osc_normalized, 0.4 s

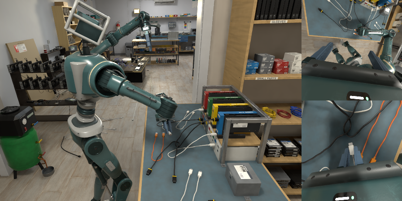R 368 -305 869, -4 -46 -89, -99 11 -1, 15. L 454 10 1329, -9 -43 -90, -59 -71 40, 110. Base. Camera -287 -1109 1514, 51 77 -39, 83 -56 -3

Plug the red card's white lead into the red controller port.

[-0.010, -0.013, 0.599, 0.400, -0.001, 0.328, 1.00, 0.000, 0.000, 0.000, 0.000, 0.000, 0.000, -1.00, 0.000, 0.000, 0.000]
